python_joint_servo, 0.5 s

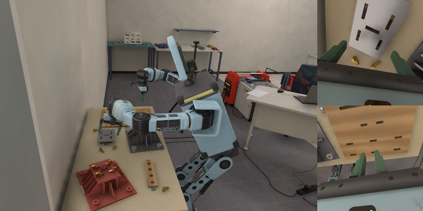R joints 120 61 -79 119 -81 101 44, 432 -284 1009, 0 1 -100, 26 -97 -1, 22. L joints 115 18 -90 79 74 -86 -11, 618 89 923, 25 8 -96, -92 -29 -26, 110. Torso joints 404. Base. Camera 320 1347 1677, -1 -92 -40, -100 -1 5
right.servo_j([2.103, 1.061, -1.383, 2.072, -1.418, 1.758, 0.766])
right.gripper.move(0.022)
left.servo_j([2.015, 0.316, -1.569, 1.378, 1.289, -1.505, -0.194])
left.gripper.move(0.110)
torso.move(0.404)
base.move(0.000, 0.000, 0.000)

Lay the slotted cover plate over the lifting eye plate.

right.servo_j([2.126, 1.201, -1.410, 1.999, -1.436, 1.762, 0.551])
left.servo_j([2.008, 0.257, -1.575, 1.296, 1.276, -1.467, -0.340])
